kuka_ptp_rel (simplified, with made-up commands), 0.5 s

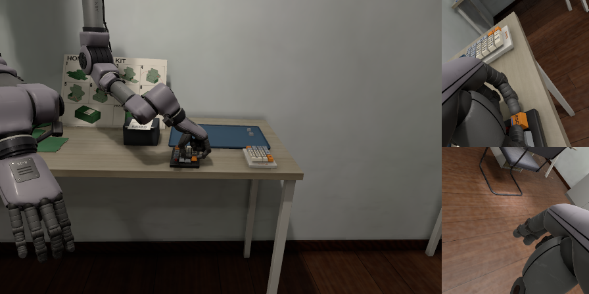R joints 22 -13 63 -16 -49 8, 611 -158 93, 0 0 -100, 100 0 0, 96, tips 15 -12 123, 26 105 124, 5 106 125, -16 106 122, -40 102 103. L joints -3 -2 79 -39 -61 75, 420 340 26, 0 0 -100, -50 -87 0, 4, tips 15 -32 108, 22 -58 110, 5 -44 70, -11 -40 63, -27 -38 57. Torso joints 612. Base. Camera 1139 -298 460, -64 67 -38, 70 71 6

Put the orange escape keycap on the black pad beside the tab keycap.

L: PTP_REL {A1 0.10, A2 0.00, A3 -0.42, A4 -0.16, A5 0.10, A6 0.46}
L: GRIP(5.3)
L: SET_thumb({thumb_x -1.1, thumb_y 3.1, thumb_z 0.9})
L: SET_index({index_x -0.1, index_y -2.6, index_z 0.6})
